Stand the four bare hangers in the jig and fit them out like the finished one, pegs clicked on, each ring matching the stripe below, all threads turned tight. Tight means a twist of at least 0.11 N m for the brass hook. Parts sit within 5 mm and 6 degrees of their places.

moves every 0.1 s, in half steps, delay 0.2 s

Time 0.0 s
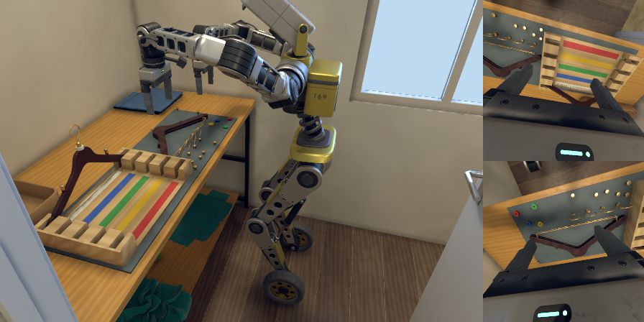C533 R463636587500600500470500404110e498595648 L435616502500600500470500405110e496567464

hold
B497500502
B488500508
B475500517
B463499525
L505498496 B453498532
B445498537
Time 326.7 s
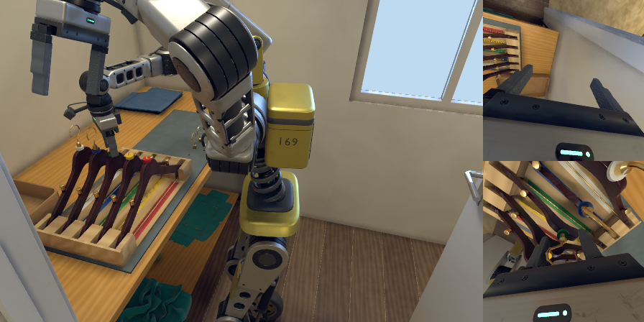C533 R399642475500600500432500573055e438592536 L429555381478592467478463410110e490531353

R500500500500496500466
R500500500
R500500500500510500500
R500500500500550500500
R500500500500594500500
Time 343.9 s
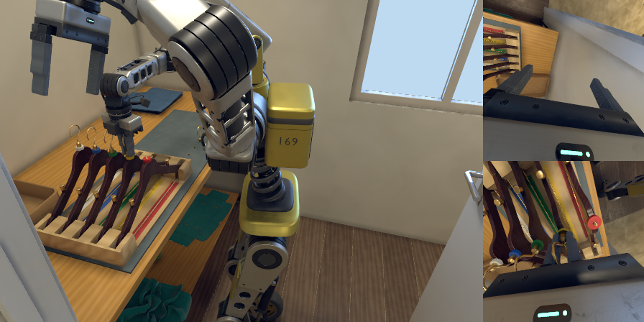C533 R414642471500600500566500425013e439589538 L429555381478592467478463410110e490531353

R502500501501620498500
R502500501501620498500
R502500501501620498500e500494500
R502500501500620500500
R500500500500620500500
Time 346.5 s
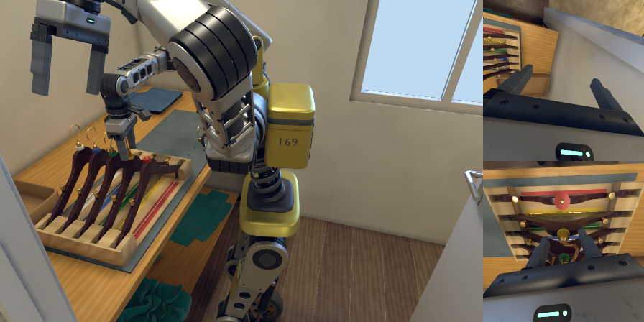C533 R414642471500600500512500401055e439588538 L429555381478592467478463410110e490531353

R500500500500380500500
R500500500500380500500e500502500
R500500500500380500500
R500500500500380500500
R500502500500380500500e500502500
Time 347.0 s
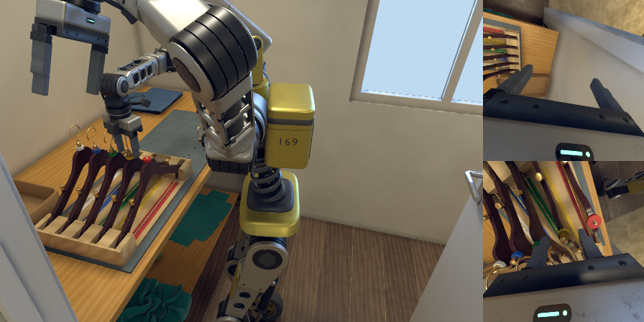C533 R414642471500600500598500479055e439589538 L429555381478592467478463410110e490531353

R500500500500380500500
R500498500500380500500
R500500500500380500500e500502500
R500500500500380500500
R500500500500380500500
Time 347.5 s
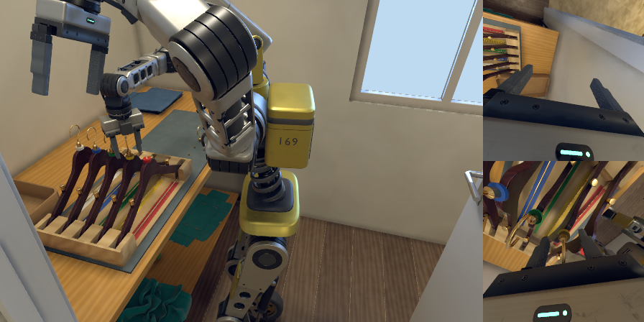C533 R414642471500600500570500571055e439590538 L429555381478592467478463410110e490531353

R500500500500380500500e500500500
R500500500500380500500
R500500500500380500500
R500502500500380500500
R500500500500388500500e501498498
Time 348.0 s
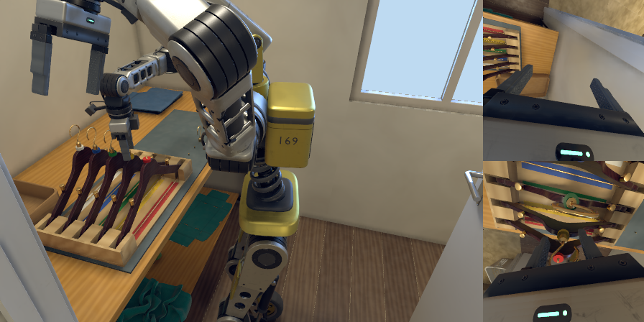C533 R414642471500600500466500594055e439591538 L429555381478592467478463410110e490530353

R500500500500420500500
R500500500500456500460
R500500500500482500460
R500500500500496500465
hold
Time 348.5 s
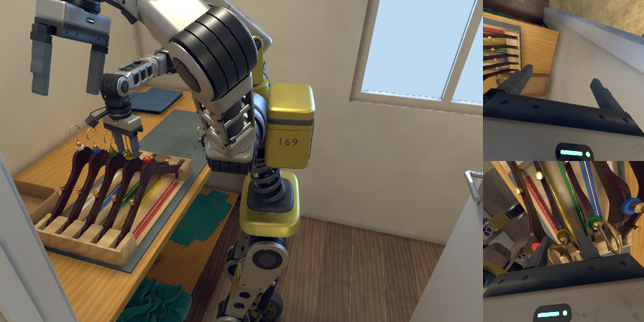C533 R414642471500600500412500547020e439591538 L429555381478592468478463410110e490531353

R500500500500510500500
R500500500500550500500
R500500500500594500500e500498500
R500500500500616500500
R500500500500620500500
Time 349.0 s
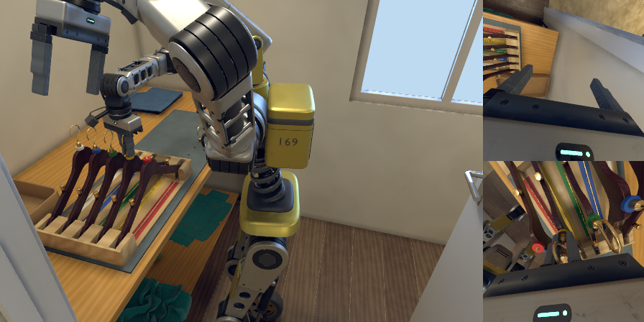C533 R414642471500600500434500575012e439591538 L429555381478592467478463410110e490531353

R500500500500620500500e500496500
R500500500500620500500
R500500500500620500500
R500500500500620500500e502494501 Le500502500
R500500500500620500500
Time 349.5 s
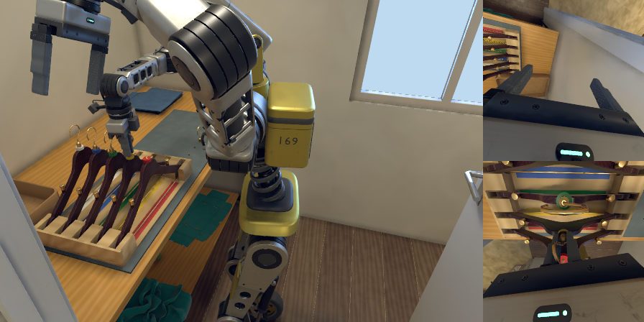C533 R414642471500600500528500596012e439590538 L429555381478592467478463410110e490530353

R500500500500620500500
R500500500500620500500
R500500500500620500500e500494497
R500500500500620500500
R499498502500620500500
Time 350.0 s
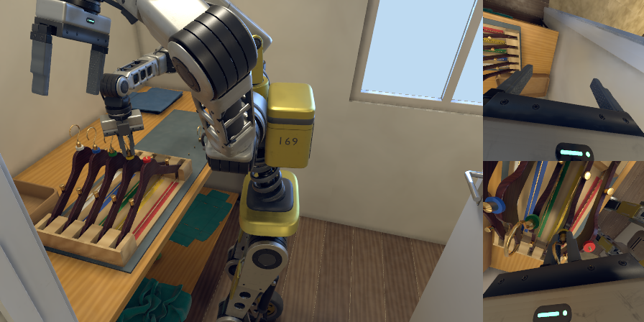C533 R414642471500600500599500517012e439589538 L429555381478592467478463410110e490531353

R499498502500620500500
R502500501501620498500e500492500
R502500501501620498500
R500500500503620500500
R500500500502620501500
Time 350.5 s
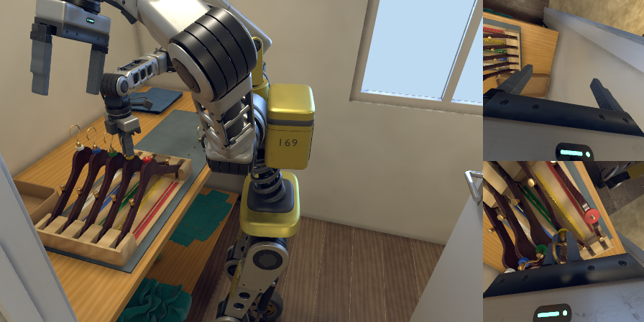C533 R414642471500600500558500418013e439588539 L429555381478592467478463410110e490531353

R500498500500620500500e500492497
R500498500500620500500
R500498500500622500500
R502500501500620500500
R502500501500620500500e500492497
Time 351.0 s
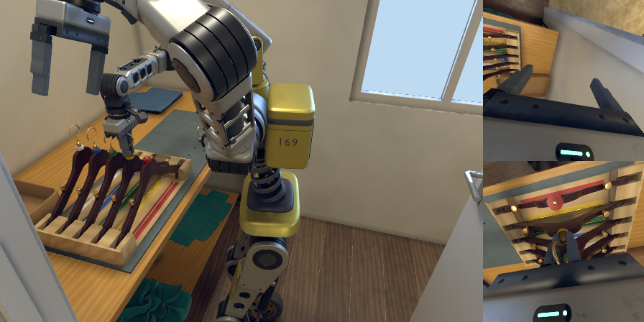C533 R414642471500600500451500413012e439588538 L429555381478592468478463410110e490531353

R500500500500620500500
R500498500501614498500
R500498500501580498500
R500498500502542501540
R500500500502518501540
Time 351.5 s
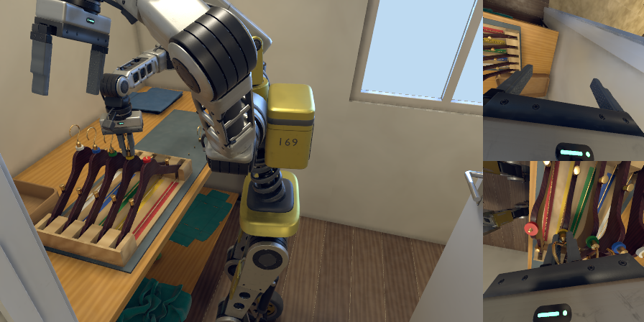C533 R414642471501600500400501505012e439587538 L429555381478592467478463410110e490531353

R500500500500506500540
R500500500500500500510
hold
hold
hold
